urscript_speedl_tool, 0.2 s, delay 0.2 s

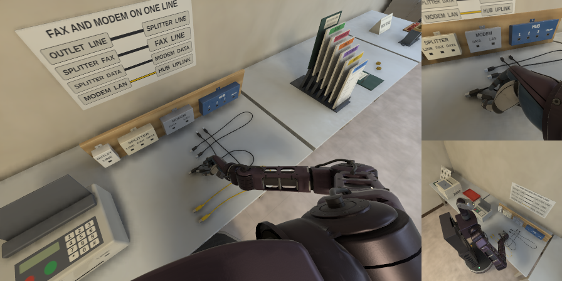R -27 629 295, -71 70 -6, -8 1 100, 14, tips 13 20 104, 13 58 105, 5 36 63, -8 33 55, -18 33 51. Base. Head -19 55. Camera 655, 0 82 57, 100 0 0

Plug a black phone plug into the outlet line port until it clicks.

speedl(in_tool([-0.011, 0.004, 0.015, 0.00, 0.00, 0.00]), a=5)
rq_move(211)
set_thumb([0.000, 0.000, 0.000])
set_index([0.000, 0.000, 0.000])
set_middle([0.000, 0.000, 0.000])
set_ring([0.000, 0.000, 0.000])
set_little([0.000, 0.000, 0.000])
set_base([0.000, 0.000, 0.00])
set_head([0.00, 0.00])
